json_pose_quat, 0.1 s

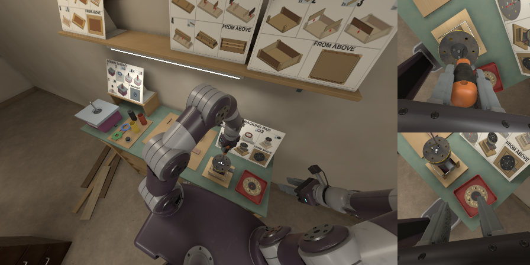R 324 -245 380, 33 47 -82, 82 -58 -1, 44. L 423 49 324, 1 0 -100, 73 -69 1, 33. Base. Camera 9 30 975, 55 25 -80, 42 -91 0
{"right": {"position": [0.324, -0.245, 0.380], "rotation": [0.141, -0.848, -0.437, -0.266], "gripper": 0.044}, "left": {"position": [0.423, 0.049, 0.324], "rotation": [0.002, 0.918, 0.396, 0.003], "gripper": 0.033}, "base": [0.000, 0.000, 0.000]}

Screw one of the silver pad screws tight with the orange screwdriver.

{"left": {"position": [0.423, 0.048, 0.323], "rotation": [0.001, 0.918, 0.396, 0.003], "gripper": 0.000}}
